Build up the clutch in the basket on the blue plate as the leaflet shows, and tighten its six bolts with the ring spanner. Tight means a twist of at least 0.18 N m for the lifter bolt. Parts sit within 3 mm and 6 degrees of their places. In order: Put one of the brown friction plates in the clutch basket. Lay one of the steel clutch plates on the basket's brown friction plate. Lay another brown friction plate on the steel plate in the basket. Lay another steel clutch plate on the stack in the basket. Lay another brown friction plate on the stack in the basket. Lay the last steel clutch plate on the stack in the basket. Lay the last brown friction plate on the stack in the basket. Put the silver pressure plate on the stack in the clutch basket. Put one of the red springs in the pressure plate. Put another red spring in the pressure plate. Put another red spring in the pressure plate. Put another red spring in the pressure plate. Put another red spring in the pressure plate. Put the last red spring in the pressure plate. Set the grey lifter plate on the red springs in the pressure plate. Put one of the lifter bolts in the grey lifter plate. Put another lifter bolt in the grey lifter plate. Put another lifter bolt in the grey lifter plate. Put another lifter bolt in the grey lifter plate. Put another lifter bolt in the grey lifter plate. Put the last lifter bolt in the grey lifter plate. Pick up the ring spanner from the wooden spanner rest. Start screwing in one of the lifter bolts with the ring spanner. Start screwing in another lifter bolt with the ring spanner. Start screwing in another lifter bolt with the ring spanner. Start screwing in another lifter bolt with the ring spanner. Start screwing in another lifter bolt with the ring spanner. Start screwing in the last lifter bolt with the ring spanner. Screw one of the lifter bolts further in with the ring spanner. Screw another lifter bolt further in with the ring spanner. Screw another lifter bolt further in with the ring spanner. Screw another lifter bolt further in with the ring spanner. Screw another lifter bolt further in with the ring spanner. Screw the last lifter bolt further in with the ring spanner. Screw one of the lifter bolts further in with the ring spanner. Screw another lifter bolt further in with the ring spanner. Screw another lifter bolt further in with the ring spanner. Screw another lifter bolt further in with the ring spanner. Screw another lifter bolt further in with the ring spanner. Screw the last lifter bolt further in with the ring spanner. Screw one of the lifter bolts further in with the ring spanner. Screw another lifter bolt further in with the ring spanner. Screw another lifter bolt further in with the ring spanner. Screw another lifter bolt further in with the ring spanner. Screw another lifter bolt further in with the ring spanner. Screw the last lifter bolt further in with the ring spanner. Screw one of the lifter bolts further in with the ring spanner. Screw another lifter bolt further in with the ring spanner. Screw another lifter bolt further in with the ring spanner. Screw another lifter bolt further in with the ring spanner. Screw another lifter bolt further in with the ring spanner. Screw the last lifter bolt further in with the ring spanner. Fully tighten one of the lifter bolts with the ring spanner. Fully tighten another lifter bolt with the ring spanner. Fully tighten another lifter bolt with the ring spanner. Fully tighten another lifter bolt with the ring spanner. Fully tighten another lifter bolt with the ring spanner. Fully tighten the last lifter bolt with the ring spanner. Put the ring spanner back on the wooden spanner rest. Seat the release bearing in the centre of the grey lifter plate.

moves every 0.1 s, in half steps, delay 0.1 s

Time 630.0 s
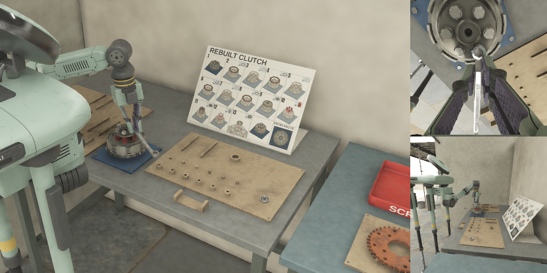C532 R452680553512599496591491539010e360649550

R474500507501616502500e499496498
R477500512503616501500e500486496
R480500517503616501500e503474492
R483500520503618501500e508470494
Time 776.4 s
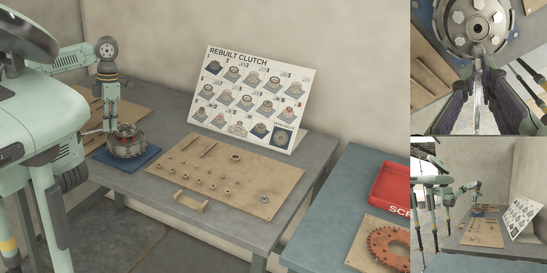C532 R432681557495598483541486410010e351644540

R507500528504620498500e528484519
R513500525501620497500e526482516
R518500522501618497500e522490516
R521500519501620497500e517494511
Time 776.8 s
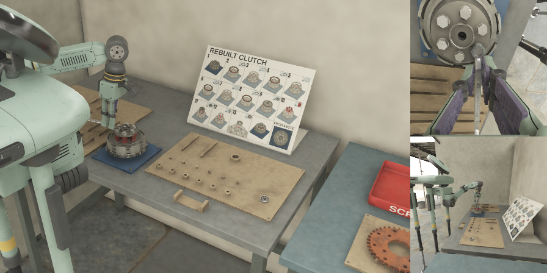C532 R433681562484598492458486410010e357640544

R523500515501618497500e512500510
R525500510499622498500e508502507
R527500504499622498500e502496499
R527498500499620498500e498512505
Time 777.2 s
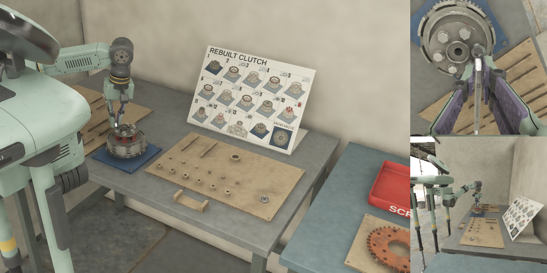C532 R438681565485598509402487482010e360640546

R526498493499618498500e494514501
R526498489497618499500e491524505
R520498487500598500500e489506492
R514498488500572500500e490506494
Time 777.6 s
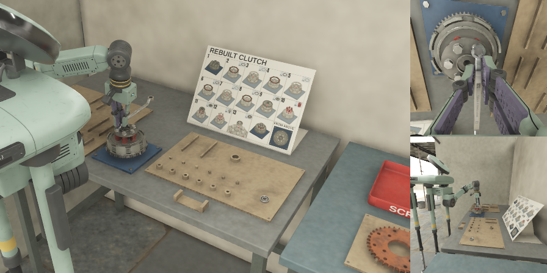C532 R442681564494599516414487550010e358643546

R511498490499558498500
R508498489499548498500
R505498493500536500500
R504498494500524500500
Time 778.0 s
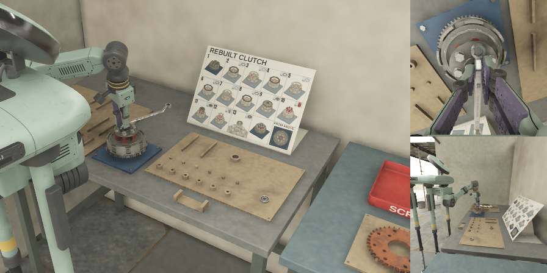C532 R444681563501598517439487578010e357646546

hold
hold
hold
R502498499500498500500
R500498500500492500500
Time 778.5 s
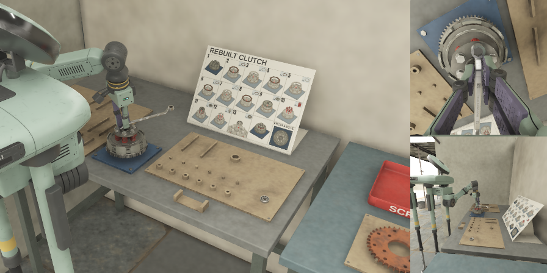C532 R444681562502598517444487582010e357648547

R500490500499492498500
R500484500499492498500
R500486504499474498500
R499492512500448500500
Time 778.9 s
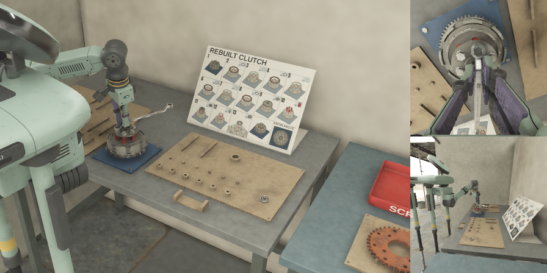C532 R444679562501599517439487578010e357647547

R493498517500418500500
R489500519500394500500e522452491
R488500515500382500500e522474504
R487500514500378500500e522490511
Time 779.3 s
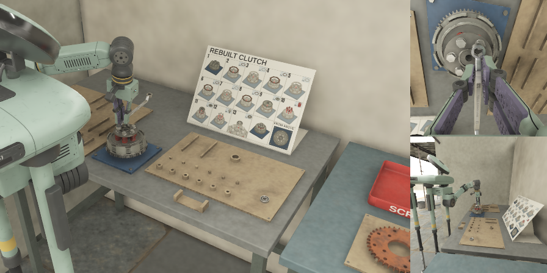C532 R442679566490599514405487527010e360638544

R486498507502380499500e514498511
R485498501502378499500e510498506
R488500495502380499500e503504505
R490500489500380500500e498506501
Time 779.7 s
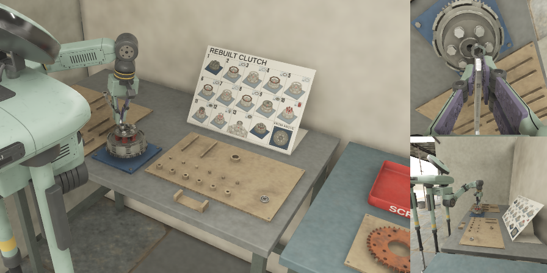C532 R439679567484599502417487445010e363636546

R494500485500376500500e496504497
R498498483501378502500e489502492
R504498482501378502500e487500489
R511500481500380500500e484508490
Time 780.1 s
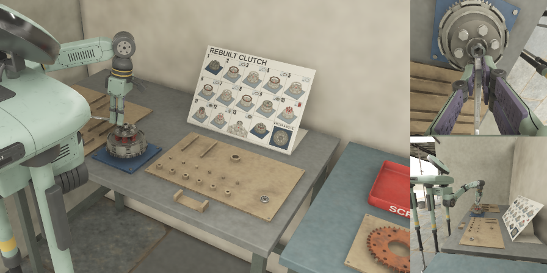C532 R439679564488599489489487401010e362637546

R517500480500378500500e483514493
R520500483500378500500e482506487
R526500485500380500500e485504488
R530498489500382500500e487500489
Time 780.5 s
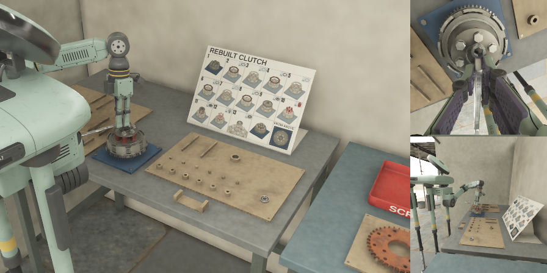C532 R443679560503599484575487435010e357639543

R532498492500384500500e491500491
R533500499498386501500e495498494
R536500504497386504500e509498509
R539498509498382510500e526498525
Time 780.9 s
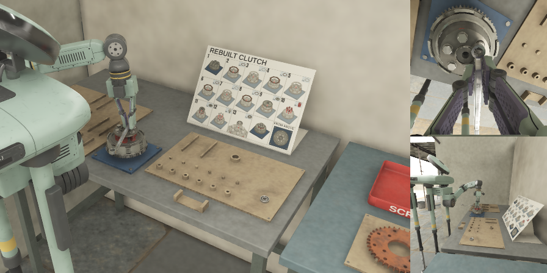C532 R449679559512599489599488501010e356638541

R535498516494382514500e537504537
R531500520491380514500e537500533
R520500521488396511500e532502526
R512502519487420509500e523494515
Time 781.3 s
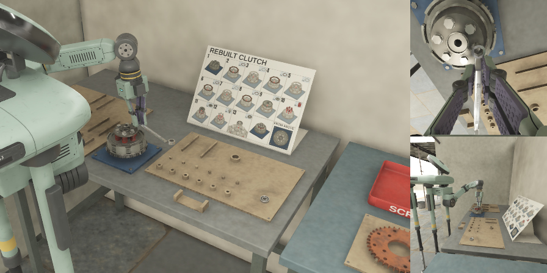C532 R456679563509599494560499580010e364638548

R506504512489452505500
R503506505
R498504496502496499500
R496502493504500498500
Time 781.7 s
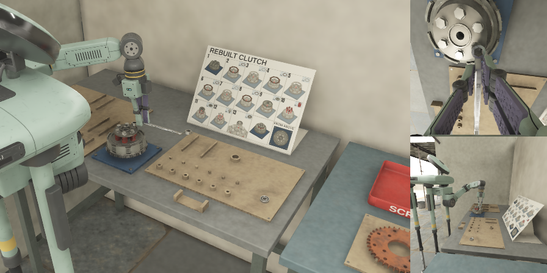C532 R457680564508599492541504591011e366637549

R495502491514500493500
R497504490527500486500
R498502492524500485500
R500500496512500492500
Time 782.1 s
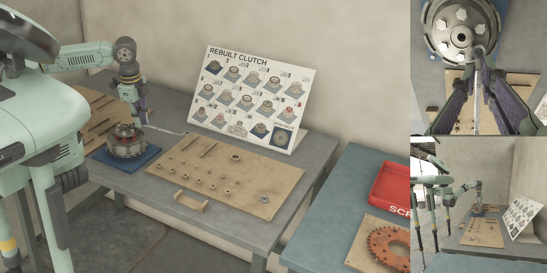C532 R456681563513599506541489591010e361636545

hold
hold
R495500496497524499500
R488502490497552499500
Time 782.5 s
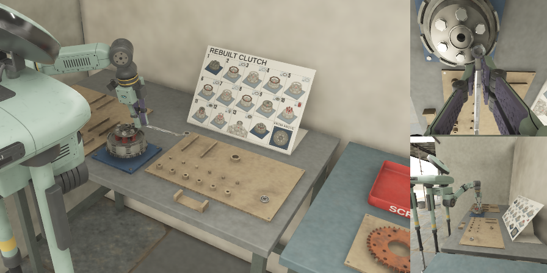C532 R456681563515599508541486590010e359637543

R483502489497584499500e490572530
R478502489498602501500e501580538
R474500493498616501500e507562530
R472500499500620500500e503522510
